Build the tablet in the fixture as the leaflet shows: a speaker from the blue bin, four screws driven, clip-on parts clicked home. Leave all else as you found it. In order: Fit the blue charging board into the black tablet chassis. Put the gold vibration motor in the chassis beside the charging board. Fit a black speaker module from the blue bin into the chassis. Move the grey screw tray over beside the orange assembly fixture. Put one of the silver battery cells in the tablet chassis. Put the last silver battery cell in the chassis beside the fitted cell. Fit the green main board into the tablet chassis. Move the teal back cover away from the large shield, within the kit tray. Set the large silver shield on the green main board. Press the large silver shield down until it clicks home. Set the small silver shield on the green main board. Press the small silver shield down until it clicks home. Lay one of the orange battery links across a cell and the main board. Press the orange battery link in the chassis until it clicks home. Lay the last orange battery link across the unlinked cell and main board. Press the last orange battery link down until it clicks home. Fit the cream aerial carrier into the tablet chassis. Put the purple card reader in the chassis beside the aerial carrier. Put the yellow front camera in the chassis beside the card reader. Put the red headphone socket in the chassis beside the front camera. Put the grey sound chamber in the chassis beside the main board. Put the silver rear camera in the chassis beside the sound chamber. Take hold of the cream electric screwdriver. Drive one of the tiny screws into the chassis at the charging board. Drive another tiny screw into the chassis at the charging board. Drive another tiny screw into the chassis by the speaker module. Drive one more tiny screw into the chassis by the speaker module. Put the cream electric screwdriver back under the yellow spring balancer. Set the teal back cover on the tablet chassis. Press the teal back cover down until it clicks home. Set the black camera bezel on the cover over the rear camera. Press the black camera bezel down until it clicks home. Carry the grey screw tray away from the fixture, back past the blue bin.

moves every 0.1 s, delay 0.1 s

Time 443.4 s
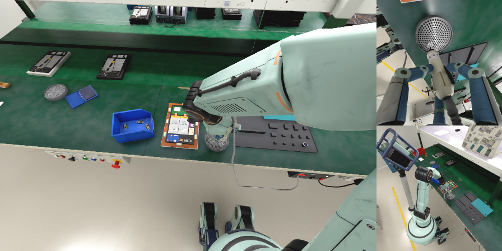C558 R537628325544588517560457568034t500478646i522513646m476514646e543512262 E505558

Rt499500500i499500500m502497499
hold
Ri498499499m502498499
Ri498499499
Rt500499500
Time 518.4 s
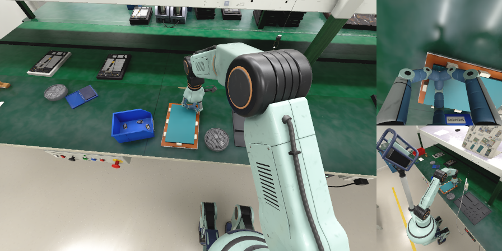C558 R510654374500600500464500407000t500495631i505504632m494503631e533548303 E505558

Rt500518485i476485475
R500515500
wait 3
R499508500
R499502500t500518486i476485476
R500499501t500511491i483489484m516491485
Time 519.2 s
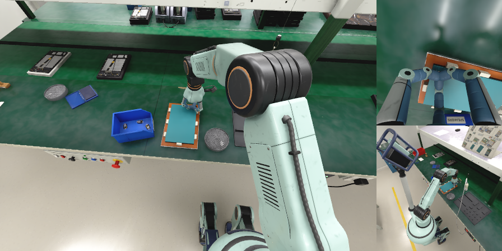C558 R510654374500600500464500407000t500495631i505504632m494503631e533548303 E505558

R500496500t500498497i498498495m502499495
R500492500t500488501i510505500m492506500
R500490500t500488502i511506501m491507502
R500492500t500491502
R501494499
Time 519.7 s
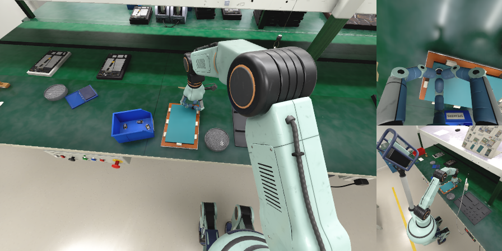C558 R510651374500600500464500407015t500483633i513508632m487508632e533546301 E505558

Rm498501500
hold
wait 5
Rt500498502i503501502m498501502
Rt500484511i514508511m486508511
Rt500466516i534519517m466519517
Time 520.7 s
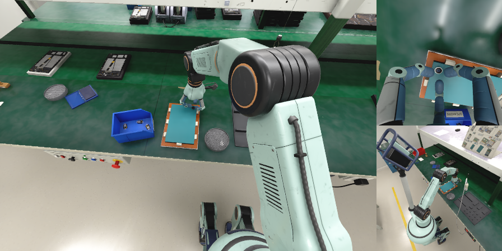C558 R510649373500600500464500407024t500480634i517510634m483510634e533545301 E505558

Rt500451512i547527512m453527512
Rt500455503i541524502m459523502
Rt500471498
hold
Rm497502499
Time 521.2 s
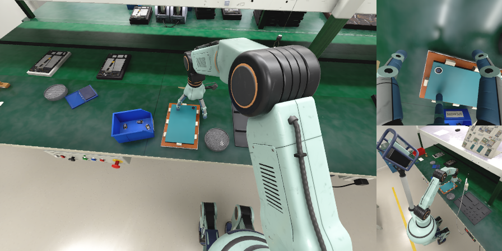C558 R510649373500600500464500407142t500420648i569540647m431540647e533545301 E505558

hold
R502494497500502500500t500505500i496498500m505498500
R506485490500505500500m505497500
R514482477500510500500i496498500
R523486463500518500500t500503501i495497502m505497502
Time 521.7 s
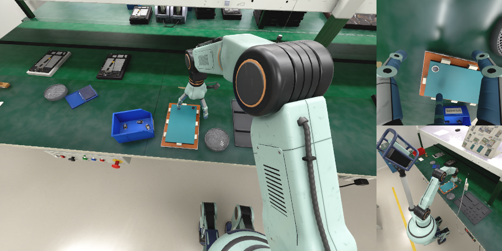C558 R512645370500600500459500409138t500423647i567539647m434538647e534542299 E505558

R529491453500523500500t500514503i481489504m519489504
R531493449499524500500t500503501i495497502m506497502
R531494449499524500500t500510502i485491502m515491502
R531494450499524500500t500492497i511506496m489506496
R527497456499521500500i511506496
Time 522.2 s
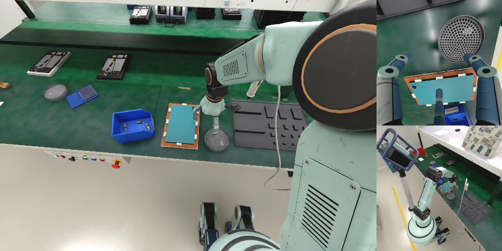C558 R527641344500600501425501434109t500433650i553531650m448530650e543523281 E505558

R521503465499517500500
R513508479499511500500
R506511491m498502500
R502509498
R500504500
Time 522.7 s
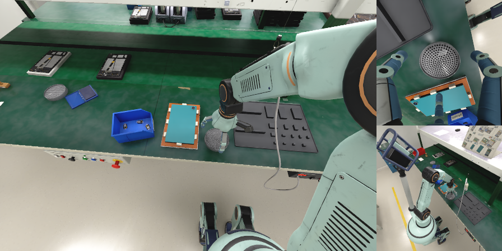C558 R535644331499600501412500452136t500424646i566538646m434538646e548517272 E505558

hold
hold
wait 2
R499511500t500506500i495497500m504497500
R498521500
R498523500m504497500
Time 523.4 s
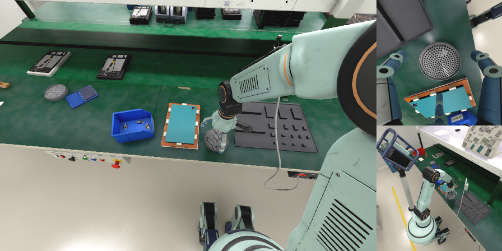C558 R535646331500600500412500452133t500425646i564537646m435538647e547518275 E505558

R499520500t500502501i496498501m504498501
R500515499t500501500i500499500m501500500
R500510500t500502501i494496501m506497501
R500505500t500499500i501500500m499500500
Rt500499500i502501500
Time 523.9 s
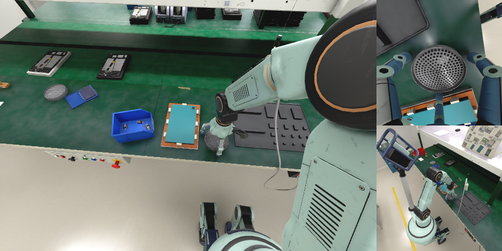C558 R534656331500600500412500452121t500431647i559534647m441534647e546523281 E505558

R500500500m497501499
Rt500505499i497499499m502499499
Rt500506500i497499500
Rt500505500i496498500m504498500
Rt500503500i496498500m504498500
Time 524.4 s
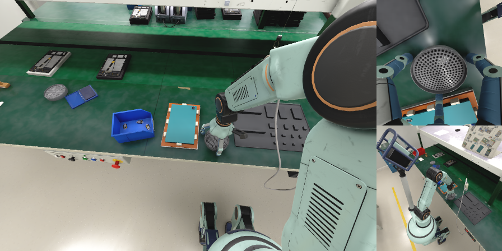C558 R534656331500600500412500452115t500435647i557533647m443533647e546523281 E505558

Rm504498500
Ri496498500m504498500
Rt500502500i496498500m504497500
Rt500503500i496497500m504497500
Rt500504500i501500500m501500500
Ri494496501m507497501
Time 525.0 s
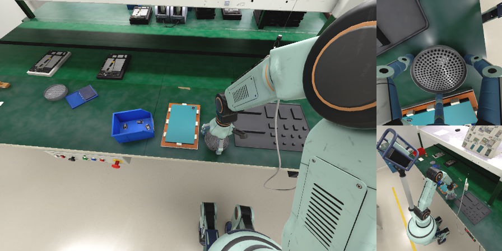C558 R534656331500600500412500452107t500438647i553531647m447530646e546523281 E505558

Rt500509500i486492500m514492500
Rt500514500i479488499m520488499
Ri480489499
Ri481490499
hold
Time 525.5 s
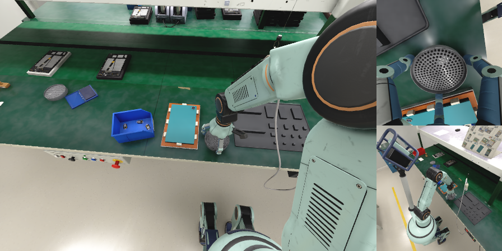C558 R534656331500600500412500452104t500439646i552529647m448529647e546523281 E505558

Rm519490499
hold
hold
R500499500
R500497500
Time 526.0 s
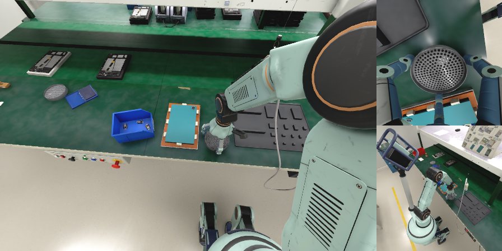C558 R534656331500600500412500452104t500439646i552529647m448529647e546523281 E505558

R500494500
R500490500
R500485500
R500471500
R500453500
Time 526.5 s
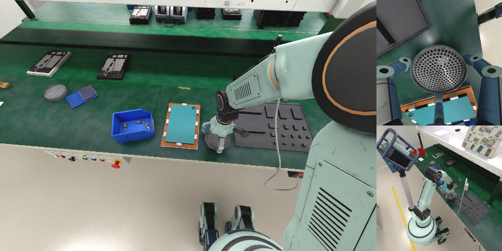C558 R534652331500600500412500452104t500439646i552529647m448529647e547521278 E505558

R500449499
R500462499
R500480501
R500492501
R501498500
